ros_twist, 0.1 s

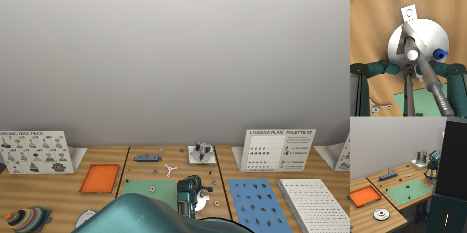R 285 164 877, -4 -1 -100, -100 -9 4, 34, tips 0 -27 136, 21 12 136, -21 12 137. Base. Head 50 46. Camera 82 62 1729, 45 53 -72, 76 -65 0

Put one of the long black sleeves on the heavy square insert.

twist: {linear: {x: 0.000, y: 0.006, z: 0.150}, angular: {x: 0.01, y: -0.06, z: 0.00}}
gripper: {position: 0.037}
thumb: {thumb_x: 0.000, thumb_y: 0.000, thumb_z: 0.000}
index: {index_x: 0.000, index_y: 0.000, index_z: 0.000}
middle: {middle_x: 0.000, middle_y: 0.000, middle_z: 0.000}
cmd_vel: {linear: {x: 0.000, y: 0.000}, angular: {z: 0.00}}
head: {pan: 0.00, tilt: 0.00}
